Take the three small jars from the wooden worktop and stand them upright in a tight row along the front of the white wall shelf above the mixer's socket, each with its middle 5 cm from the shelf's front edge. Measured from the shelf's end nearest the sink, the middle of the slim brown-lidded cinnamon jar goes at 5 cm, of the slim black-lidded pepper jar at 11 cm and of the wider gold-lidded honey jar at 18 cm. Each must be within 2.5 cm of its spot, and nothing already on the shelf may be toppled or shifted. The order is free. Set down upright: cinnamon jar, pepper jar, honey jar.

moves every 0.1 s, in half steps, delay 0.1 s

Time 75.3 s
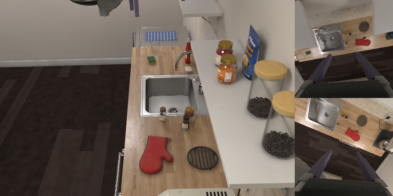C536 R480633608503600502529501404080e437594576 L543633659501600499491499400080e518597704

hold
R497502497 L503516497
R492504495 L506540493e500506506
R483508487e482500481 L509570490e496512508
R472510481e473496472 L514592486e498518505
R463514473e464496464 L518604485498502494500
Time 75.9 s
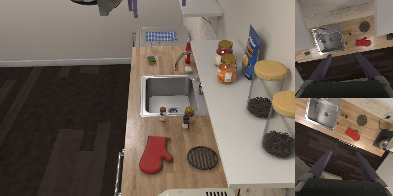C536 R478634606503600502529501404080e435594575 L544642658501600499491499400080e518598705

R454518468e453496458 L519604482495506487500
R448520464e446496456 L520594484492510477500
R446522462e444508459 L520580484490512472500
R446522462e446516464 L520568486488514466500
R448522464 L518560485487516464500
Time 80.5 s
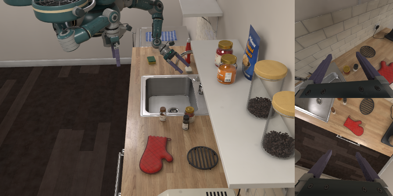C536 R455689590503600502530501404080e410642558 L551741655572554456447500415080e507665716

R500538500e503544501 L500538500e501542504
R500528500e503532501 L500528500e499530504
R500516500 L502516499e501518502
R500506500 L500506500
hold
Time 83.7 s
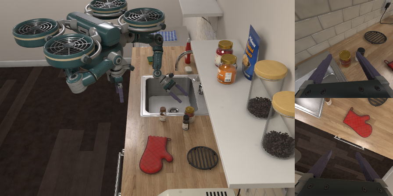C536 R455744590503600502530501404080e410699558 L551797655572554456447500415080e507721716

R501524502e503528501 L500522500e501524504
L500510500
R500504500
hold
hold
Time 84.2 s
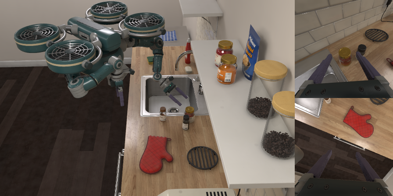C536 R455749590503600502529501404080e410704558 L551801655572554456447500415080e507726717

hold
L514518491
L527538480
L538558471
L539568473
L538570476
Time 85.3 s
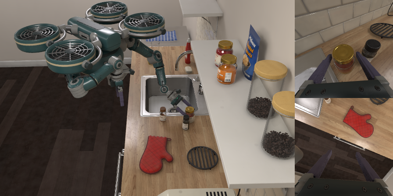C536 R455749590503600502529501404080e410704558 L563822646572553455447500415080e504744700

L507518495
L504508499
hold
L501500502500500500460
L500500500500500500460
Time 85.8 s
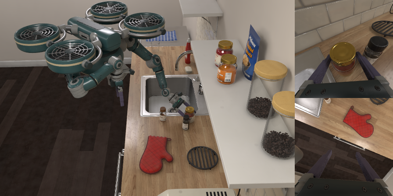C536 R455749590503600502529501404080e410704558 L565826645572554455447500415080e502747695

L500500500500500500460
hold
L500500500500500500460
L500500500500500500490
L500500500500500500490
L500500500500500500490
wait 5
L500474500
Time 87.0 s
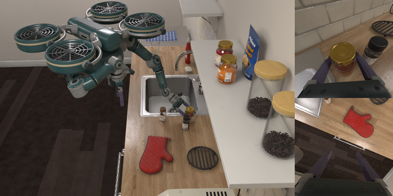C536 R455749590503600502529501404080e410704558 L565826645572554455447500415070e502747695

L502444499
L504406501499502498500
L504386499499506498500
L499376498499508498500
L497374491500508500500
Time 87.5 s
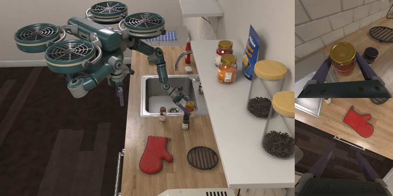C536 R455749590503600502529501404080e410704558 L565812645571554455446500416070e507737705

L483382472499508498500
L470390452497508499500
L457402435497510499500
L452406426499510498500
L448412423499510498500
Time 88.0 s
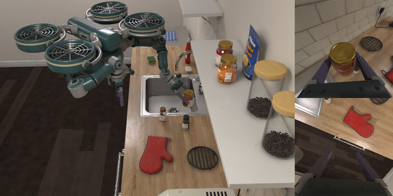C536 R455749590503600502529501404080e410704558 L559786638568554450441500419070e511722713

L446412422499510498500
L446412422498512501500e517492466
L444414423498512501500e520492456
L444414423497512499500e521492448
L447416424499510498500
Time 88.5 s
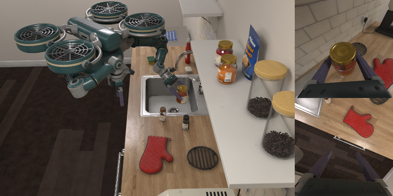C536 R455749590503600502530501404080e410704558 L547766620564554445435500424070e515720707

L450412422499510498500
L454412421500510500500
L460410421498510501500
L469410420498510501500
L477406419497510499500
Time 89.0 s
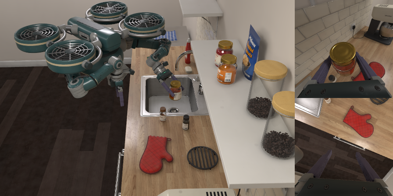C536 R455749590503600502529501404080e410704558 L535746602559554440429500430070e519717689

L483406419499508498500
L491410422499508498500
L497416427
L501428438498506501500
L504444452
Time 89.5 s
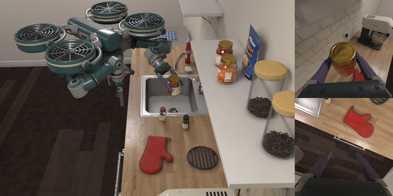C536 R455749590503600502529501404080e410704558 L531725583555554437424501435070e519708670

L505466473
L502484489
hold
hold
hold
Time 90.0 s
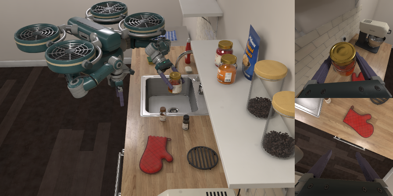C536 R455749590503600502530501404080e410704558 L532718577554554435423500436070e517704664

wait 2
R500494500 L500494500
R500486500e500486500 L500484500e500486500
R502476499e500476500 L500472500e500474500
R502466499e500466500 L500462500e501464502
R500458500e500460500 L500456500e500458500
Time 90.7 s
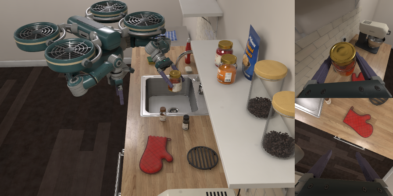C536 R455746590503600502529501404080e410702558 L532715577554554435423500436070e517702664

R500500500e498496501 L500498500e501494502
Re500516500 Le500516500
hold
hold
hold
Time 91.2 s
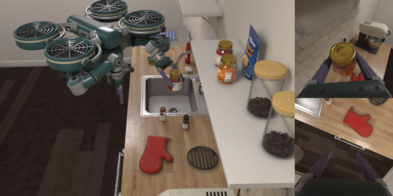C536 R455745590503600502529501404080e410701558 L532714577554554435423500436070e517701665

R500502500
R500514500e497500499
R500530500e494496500
R502544499
R502550499
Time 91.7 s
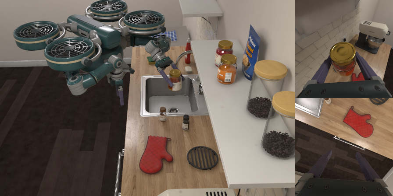C536 R455749590502600502530501404080e409700558 L532714577554554435423500436070e517700664

R500548500
R500538500
R499522498
hold
hold
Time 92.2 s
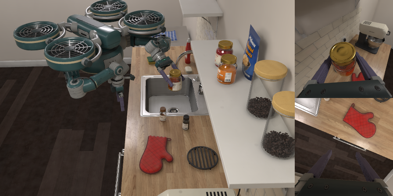C536 R455758590502600502529501404080e408705558 L532714577554554435423500436070e517700664

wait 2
R500494500 L500492500
R500486500e500486500 L500484500e500484500
R502474499e500474500 L500472500e500472500
R502464499e500462500 L500462500e501462502
R500456500e500456500 L500454500e500454500
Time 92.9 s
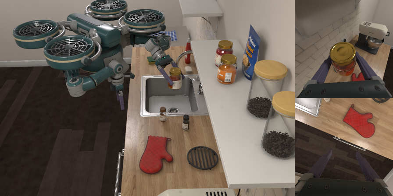C536 R455754590503600502529501404080e408702558 L532710577554554435423500436070e517698664

R500448500e500450500 L500444500e500448500
R500440500e501444502 L500438500e500444500
R502438499e501442502 L500436500e500442500
R500444500e500446500 L500444500e500446500
R500446500e500448500 L500444500e500448500
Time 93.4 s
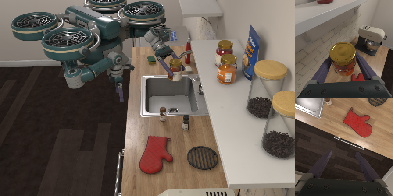C536 R455741590503600502529501404080e408690558 L532697577554554435423500436070e517686664

R500450500e500450500 L500448500e500450500
R502450499e500450500 L500446500e500450500
R500450500e500450500 L500448500e500448500
R500448500e500448500 L500446500e500448500
R500450500e500450500 L500448500e500448500
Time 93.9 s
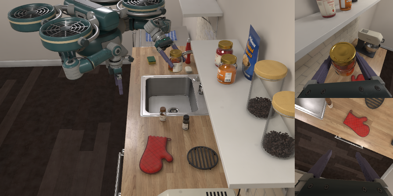C536 R455729590503600502530501404080e408678558 L532685577554554435423500436070e517674664

R500452500e500450500 L501450502e501450502
R500452500e500452500 L501450502e501452502
R500452500e500452500 L500450500e500452500
R502452499e500452500 L500450500e499452498
R502452499e500452500 L500450500e500450500
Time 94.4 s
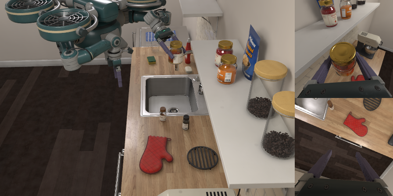C536 R455717590503600502529501404080e408666558 L532673577554554435423500436070e517662664

R500450500e500450500 L500448500e500448500
R500452500e500452500 L500450500e500450500
R500452500e500452500 L500450500e500452500
R500454500e500454500 L500452500e500454500
R500452500e500454500 L500450500e500452500
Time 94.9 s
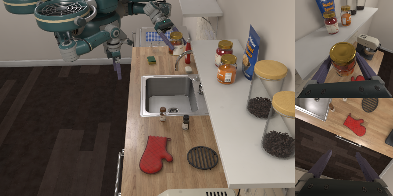C536 R455706590503600502529501404080e408655558 L532662577554554435423500436070e517650664

R500456500e500456500 L500454500e500454500
R500466500e500460500 L500462500e502458499
R500476500e497468499 L500474500e503470501
hold
L498494501
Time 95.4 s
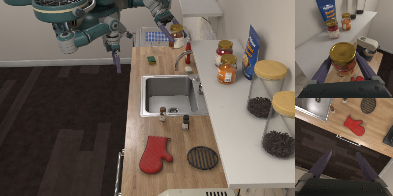C536 R455697590503600502529501404080e408645558 L532653577554554435423500436070e517640664

hold
hold
L500496500
hold
L508498497
L526500489
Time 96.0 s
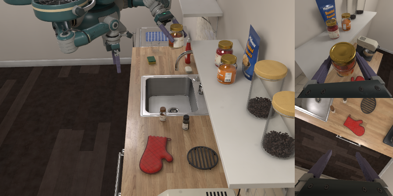C536 R455697590503600502529501404080e408644558 L532653577554554435423500436070e517640664

L549502476
L569506466
L580506462
L586506460
L585504458
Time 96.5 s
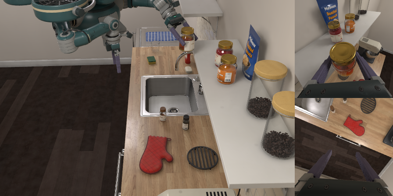C536 R455697590503600502529501404080e408644558 L545655570554554435423500436070e516640662

L579504460
L571506466
L556516473499500498500
L540524481
L520528491
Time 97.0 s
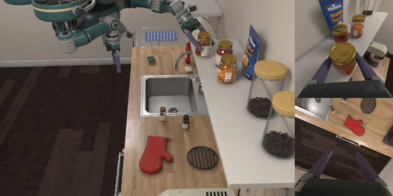C536 R455697590503600502529501404080e408644558 L562658562554554435423500436070e511639652

L508522497
L502514499
hold
R500500500
hold
L500512500501500502510
L500512500501500502508
hold
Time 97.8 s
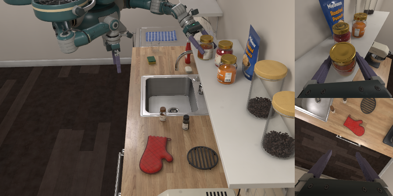C536 R455697590503600502529501404080e408644558 L564661561554553435423500436070e510640650

hold
hold
L500502500500500500500
hold
L490500514
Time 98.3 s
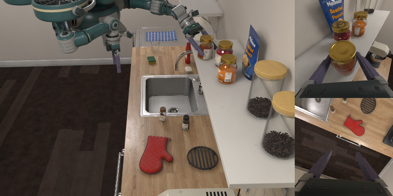C536 R455697590503600502529501404080e408644558 L564662561554554435423500436078e509640650

L474498533
L450494555
L432494570
L412496562501498502500
L396504542504496505500
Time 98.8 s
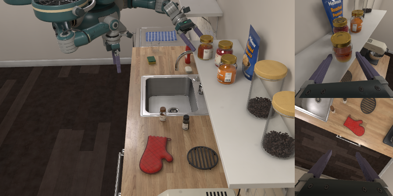C536 R455697590503600502529501404080e408644558 L554661571554553435423500436078e516643662

L395524532507496506500
L409552537507494508490
L438578552507494508500
L464594560508494510500
L492600567510492509500
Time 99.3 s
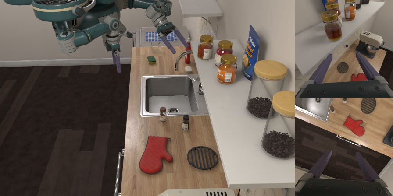C536 R455697590503600502529501404080e408644558 L534671581554558439426499433074e518648668

L506606568510492509500
L515602569510492509500
L517602568510492509500
L518602568510490509500
L518602568510490509500
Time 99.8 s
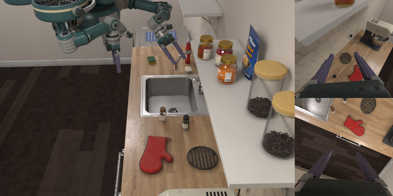C536 R455697590503600502529501404080e408644558 L536696597553566447431499428068e519657681

L518600568510492509500
L518600568510492509500
L517602568508492510500
L517602570508492510500
L517602568508492510500
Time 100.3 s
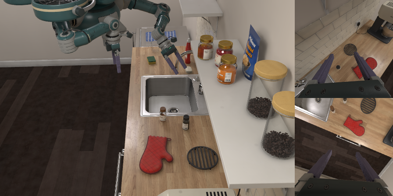C536 R455697590503600502529501404080e408644558 L540720613551574456436499423068e516663692

L518600568509492507500
L515596565507494506500
L516592562507494506500
L513576553504496505500
L511564543503496503500
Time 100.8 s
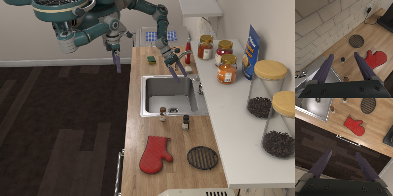C536 R455697590503600502529501404080e408644558 L544743629549579463440500420068e513667699

L507540530503498503500
L503518514
hold
L500500500
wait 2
R500506500 L500506500
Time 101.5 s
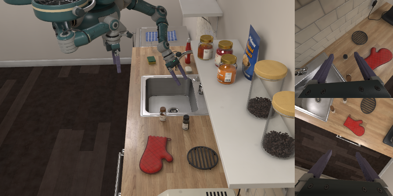C536 R455697590503600502529501404080e408644558 L545750634548581465441500419068e512669700

R500518500e500518500 L500518500e501514497
R500530500e500532500 L500530500e501528497
R500540500e500542500 L499540498e502540499
R500548500e500546500 L500548500e499546498
R500556500e498550501 L500556500e499550496
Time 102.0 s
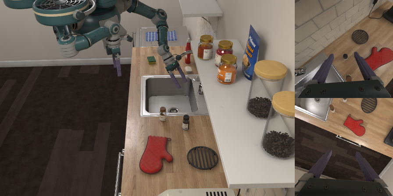C536 R455703590503600502529501404080e408649558 L545756634548581465441500419068e512674699

R500556500e498550501 L500556500e499550496
R500550500e500548500 L500550500e499548498
R500544500e500546500 L500544500e501546502
R500546500e500548500 L500546500e501548502
R500548500e500550500 L500550500e500550500
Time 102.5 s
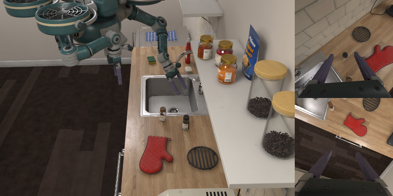C536 R455716590503600502529501404080e408661558 L545768634548581465441500419068e511685699

R500548500e500548500 L500548500e500548500
R500546500e500548500 L500546500e500546500
R500546500e500546500 L500544500e501546502
R500546500e500548500 L500548500e500548500
R500548500e500548500 L500548500e500548500
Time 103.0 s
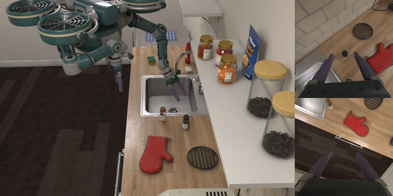C536 R455727590503600502529501404080e408672558 L545780634548581465441500419068e511697699

R500548500e500548500 L500548500e500548500
R500548500e500548500 L500548500e500548500
R500546500e500546500 L500546500e500548500
R500546500e500546500 L500546500e500548500
R500548500e500546500 L498546501e500546500
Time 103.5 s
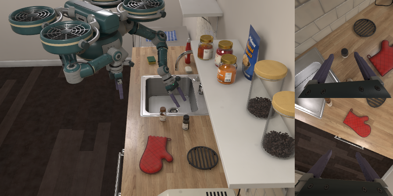C536 R455738590503600502529501404080e408684558 L545791634548581465441500419068e511708699

R500548500e500546500 L500548500e500546500
R500546500e500546500 L500546500e500546500
R500542500e500546500 L500544500e501546502
R500536500e500542500 L500536500e501542504
R500528500e500532500 L500526500e504532505
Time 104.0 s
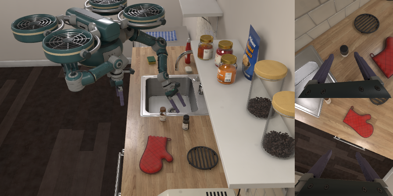C536 R455749590503600502529501404080e408695558 L545802634548581465441500419068e511719699

R500516500e503518501 L500514500
L500506500
hold
hold
hold
L500504500
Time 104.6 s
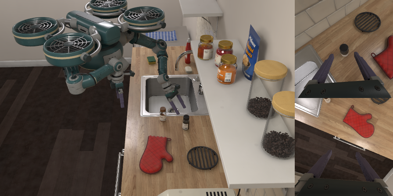C536 R455752590503600502529501404080e408699558 L545804634548581465441500419068e512723699

L506520493
L512538487
L523556481
L529562479
L530562478
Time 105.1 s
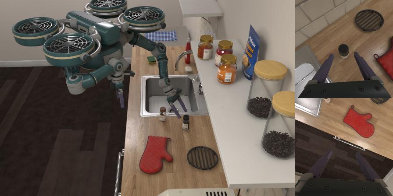C536 R455752590503600502529501404080e408699558 L548812631548581465441500419068e511727695

L527556480
L524548483
L520540486
L515532488
L512524491
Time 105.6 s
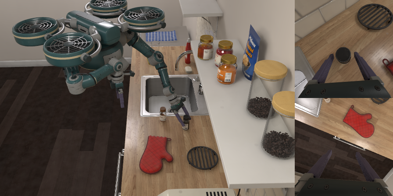C536 R455752590503600502529501404080e408699558 L554824627548581465441500419068e506735681

L507514495
L506504498
R500500500
L500500500499500498460
L500500500500500500460
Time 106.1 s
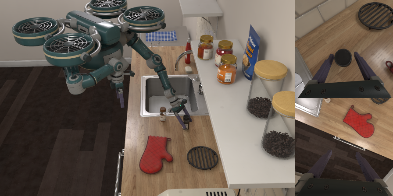C536 R455752590503600502529501404080e408699558 L555826626548581465441500419068e503736675

L500500500500500500460
L502500499500500500460
L498502501500500500460
L498500501500500500460
L500500500500500500490
